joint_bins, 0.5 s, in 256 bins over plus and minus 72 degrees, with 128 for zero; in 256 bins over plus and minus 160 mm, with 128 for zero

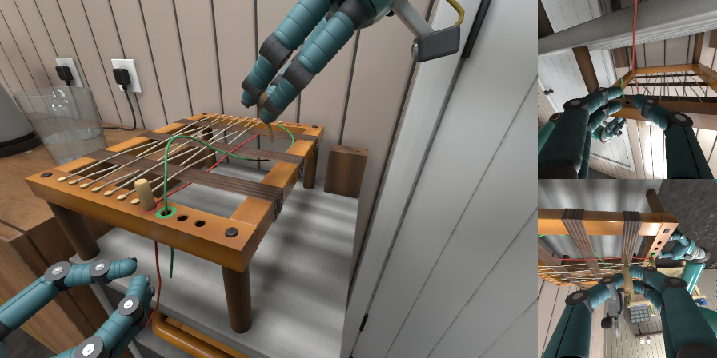R joints 79 42 -49 111 88 -69 -97, 417 67 236, -3 64 -77, -100 4 7, 7, tips 0 -13 145, 12 10 146, -12 12 147. L joints 40 69 -107 125 86 76 -154, 303 183 80, 86 -51 2, 50 84 20, 14, tips 0 16 145, 12 -15 147, -12 -15 146. Torso joints 451. Base. Head 12 30. Camera 194 19 279, 85 18 -50, 21 -98 0

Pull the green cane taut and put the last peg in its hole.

127 119 126 133 135 126 119 0 128 128 128 128 128 128 128 127 128 128 128 128 128 128 128 128 30 128 128 128 128 128 128 128 128 128 128 128 128 128 128 128
